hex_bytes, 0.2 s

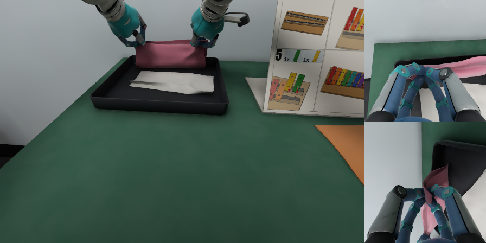R 57 127 540, -10 68 73, -73 45 -52, 4, tips 0 -8 120, 8 0 120, 0 9 120, -8 0 119. L -132 127 553, 24 68 70, 73 -60 33, 0, tips 0 5 122, 9 0 122, 0 -9 121, -5 0 122. Base. Head 4 40. Camera 226, 0 64 77, 100 0 0

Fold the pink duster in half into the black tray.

8768737F07ED812802FFF80080080080080080080080080080080080078778B7EC8107EE7FAFFF800800800800800800800800800800800800800800800800800
